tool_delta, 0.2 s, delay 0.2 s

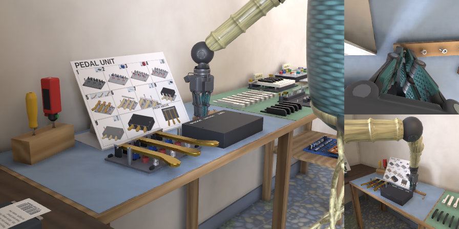R 113 396 1532, 0 100 0, 87 1 49, 8. Camera 432, 0 26 97, 100 0 0

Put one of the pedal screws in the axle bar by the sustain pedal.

R499499490500500500493
